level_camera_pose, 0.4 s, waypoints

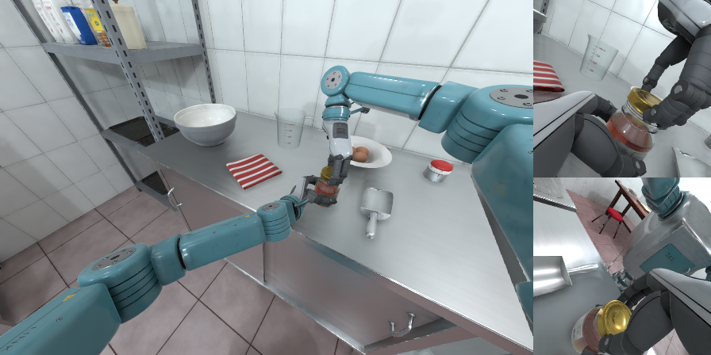R 180 311 372, 0 100 1, -10 1 -99, 51, tips 15 11 125, 21 77 125, 4 76 125. L 179 381 373, 92 35 19, 21 0 -98, 60, tips 16 -10 125, 21 -84 125, 5 -86 125. Camera 1320, 0 66 75, 100 0 0
R545578343500600501490501401051t500500500i500500500m500500500 L545595343592535519521500402060t500500500i500500500m500500500

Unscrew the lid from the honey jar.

R539571347500600500475500403037t502519498i499486497m501492498 L545595343592534519520500402063t500501500i500498500m499498500
